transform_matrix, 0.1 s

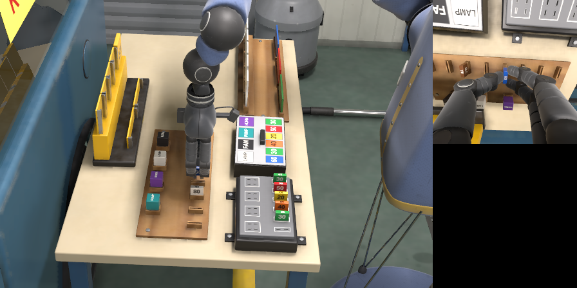R 606 227 68, 1 0 -100, -13 99 0, 2, tips 0 -12 176, 15 13 177, -15 12 178. Camera 387 1488 1067, 11 -80 -59, -99 -16 3
matrix: -0.992 -0.128 0.008 0.606 -0.128 0.992 0.001 0.227 -0.008 0.000 -1.000 0.068; gripper: 0.002; thumb: 0.000 -0.012 0.176; index: 0.015 0.013 0.177; middle: -0.015 0.012 0.178

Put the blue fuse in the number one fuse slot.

matrix: -0.992 -0.128 0.008 0.595 -0.128 0.992 0.000 0.235 -0.007 -0.001 -1.000 0.103; gripper: 0.000; thumb: 0.000 0.019 0.158; index: 0.015 -0.012 0.165; middle: -0.015 -0.015 0.164
